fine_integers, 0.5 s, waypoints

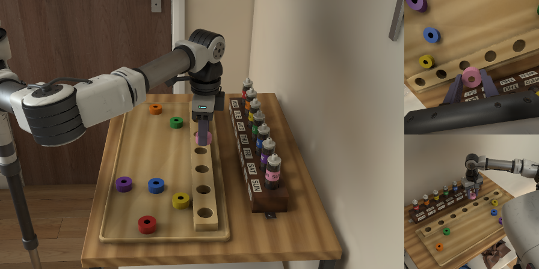R 722 112 112, 0 0 -100, -15 99 0, 37. Base. Camera 939 -804 696, -20 83 -53, 97 25 2
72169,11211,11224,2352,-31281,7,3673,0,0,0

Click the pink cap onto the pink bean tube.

85317,6779,15046,2366,-31358,32,2675,3,-1,1
